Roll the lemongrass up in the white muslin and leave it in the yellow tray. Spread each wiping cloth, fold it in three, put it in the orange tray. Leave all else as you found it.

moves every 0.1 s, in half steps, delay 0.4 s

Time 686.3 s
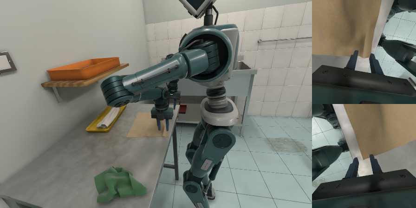C525 R512615475490600502404490525034e522544547 L497617417500600500596500473034e464533355

R424470511498492494500 L444464502500490500500
R419482511499492498500 L437474502500492500500
R417488511500492500500 L436486503500492500500
R424492511500494500500 L438492504500492500500
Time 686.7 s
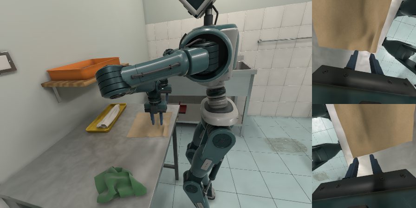C525 R498606477498600501402498518034e519535548 L487608417499600500598500481034e465525350

R432492511501496502500 L444492504500494500500
R446494508501496502500 L457492504500496500500
R460496505 L467494503500496500500
R478498503500498500500 L482498502
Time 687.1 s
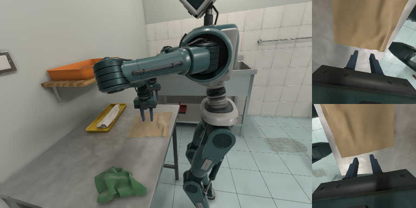C525 R480602479500600500401500513034e514532544 L474603418500600500599500487034e466522347

hold
hold
hold
hold
